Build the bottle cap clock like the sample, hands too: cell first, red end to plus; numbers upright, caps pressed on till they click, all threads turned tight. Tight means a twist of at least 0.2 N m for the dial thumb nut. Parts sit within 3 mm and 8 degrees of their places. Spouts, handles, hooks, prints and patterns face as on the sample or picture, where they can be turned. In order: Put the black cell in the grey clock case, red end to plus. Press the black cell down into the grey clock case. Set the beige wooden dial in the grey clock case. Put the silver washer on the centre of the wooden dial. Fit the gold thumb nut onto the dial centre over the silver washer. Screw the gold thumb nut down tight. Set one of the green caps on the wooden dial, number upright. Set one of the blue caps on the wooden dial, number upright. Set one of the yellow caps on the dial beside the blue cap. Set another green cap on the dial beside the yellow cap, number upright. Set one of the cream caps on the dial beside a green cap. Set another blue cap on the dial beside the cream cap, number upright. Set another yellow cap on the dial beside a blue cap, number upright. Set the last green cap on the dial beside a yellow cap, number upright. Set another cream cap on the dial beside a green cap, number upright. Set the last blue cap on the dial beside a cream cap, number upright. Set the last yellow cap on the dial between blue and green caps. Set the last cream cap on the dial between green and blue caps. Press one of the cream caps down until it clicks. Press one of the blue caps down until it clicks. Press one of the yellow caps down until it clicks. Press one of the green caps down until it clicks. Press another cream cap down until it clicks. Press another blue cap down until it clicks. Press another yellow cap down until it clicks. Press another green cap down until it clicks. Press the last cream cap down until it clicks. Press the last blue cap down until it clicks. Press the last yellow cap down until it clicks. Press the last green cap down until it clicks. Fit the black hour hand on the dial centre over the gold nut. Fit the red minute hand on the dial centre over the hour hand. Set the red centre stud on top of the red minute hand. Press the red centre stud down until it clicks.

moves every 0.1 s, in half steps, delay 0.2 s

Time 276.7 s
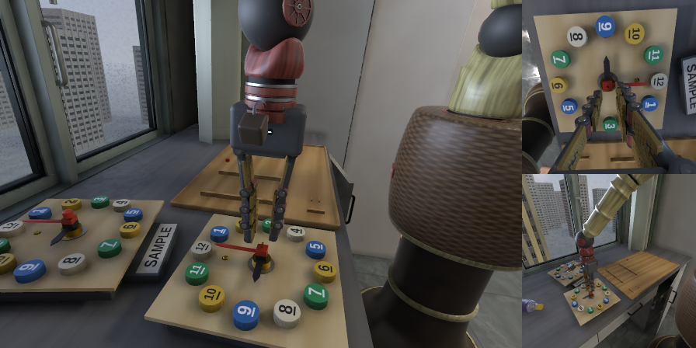C522 R501554335500600500402500519022e567412375

R477502611500498500500
R478508612
R481508611
R481506611
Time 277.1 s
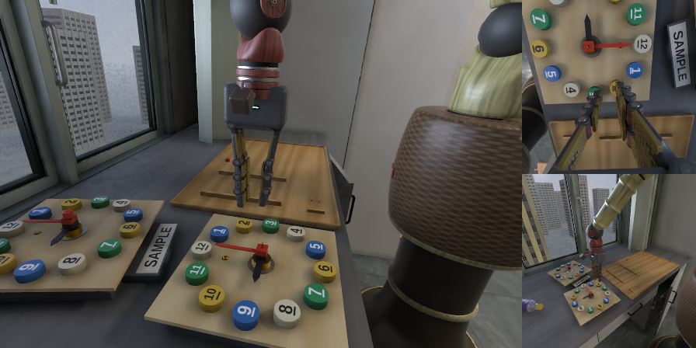C522 R496552355500600499402501519022e565408386

R479506610
R479506610502498501500
R479508610
R479508610
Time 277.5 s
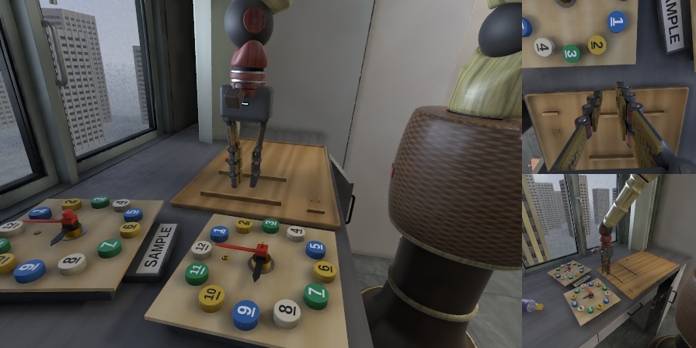C522 R491554378500600499402501518022e562408398

R479508610
R479508610
R478508612
R478508612502498501500
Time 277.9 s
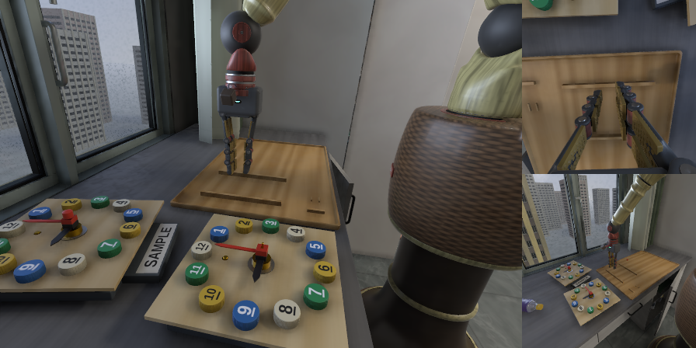C522 R486557401501600499401501517022e558410409

R479506610
R480508608
R477506609
R479508610
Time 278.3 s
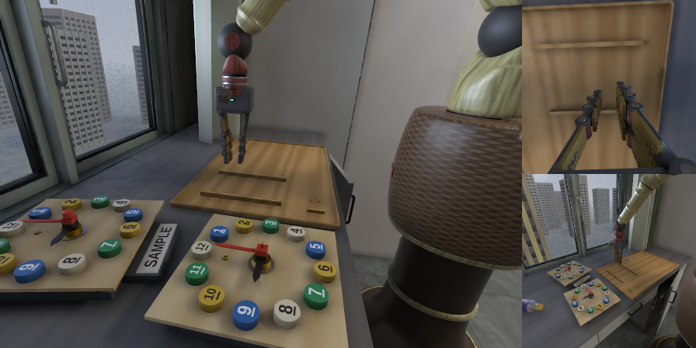C522 R482559424501600499401501516022e555413422

R478506612
R481510611
R481512607502498501500
R482518592
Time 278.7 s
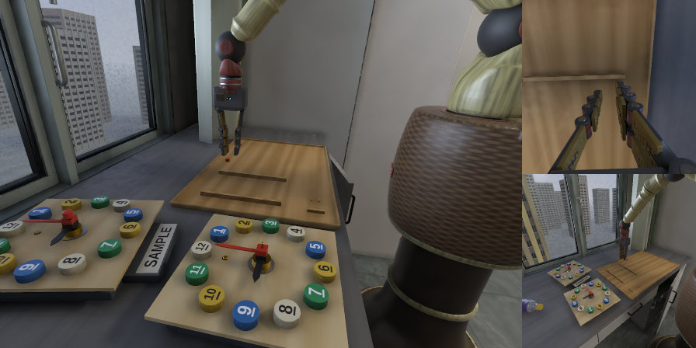C522 R477561447501600499401501516022e552418434

R485524574
R493526545
R497520523
R501510507
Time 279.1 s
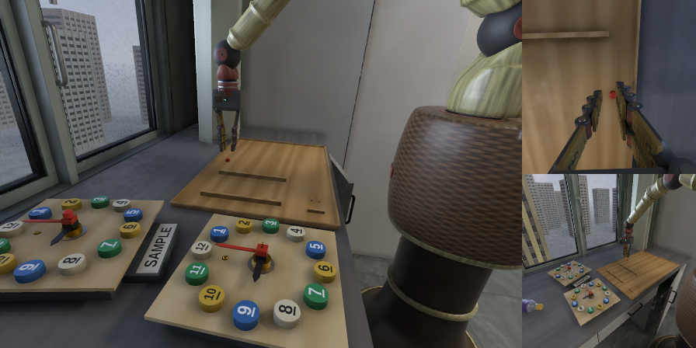C522 R473566466501600499401501515022e549426444

hold
hold
hold
R502514501
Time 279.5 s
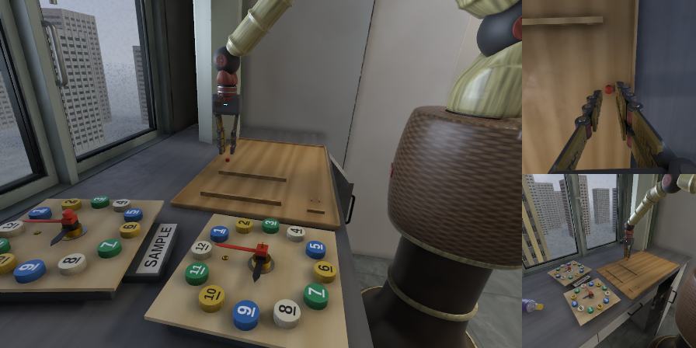C522 R472569469501600500401501515022e548429446

R504528501
R504536501
R501528503
R502516501
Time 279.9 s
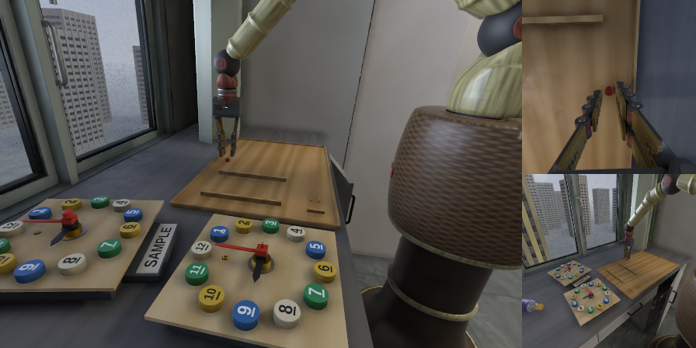C522 R472572469501600500401501515022e547431446

hold
hold
R504496501500500500478
hold
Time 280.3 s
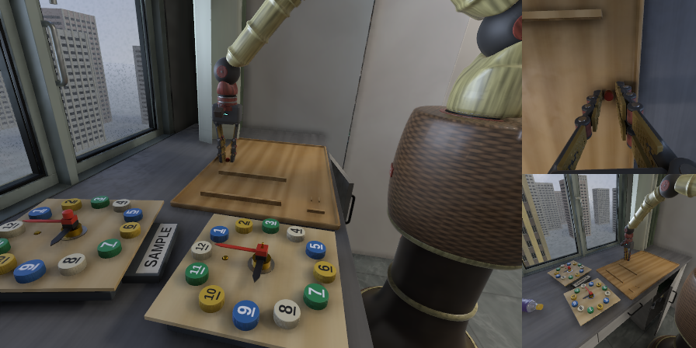C522 R472576469501600500401500515022e546434447

R502496501
hold
hold
hold
hold
